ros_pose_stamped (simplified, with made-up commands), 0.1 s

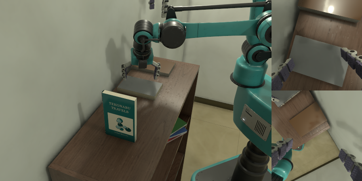R 460 -404 247, 0 0 -100, 0 -100 0, 116. L 628 -206 48, -9 -31 -95, -95 30 0, 116. Camera 993 644 639, -31 -76 -58, -93 38 0
right_pose: {position: {x: 0.4600, y: -0.4039, z: 0.2468}, orientation: {x: -1.000, y: 0.000, z: 0.001, w: 0.001}}
right_gripper: {position: 0.1160}
left_pose: {position: {x: 0.6281, y: -0.2056, z: 0.0484}, orientation: {x: 0.584, y: -0.795, z: 0.098, w: 0.132}}
left_gripper: {position: 0.1160}

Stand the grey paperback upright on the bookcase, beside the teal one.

right_pose: {position: {x: 0.4604, y: -0.4042, z: 0.2466}, orientation: {x: -1.000, y: 0.000, z: 0.001, w: 0.000}}
left_pose: {position: {x: 0.6286, y: -0.2055, z: 0.0482}, orientation: {x: 0.584, y: -0.795, z: 0.098, w: 0.132}}
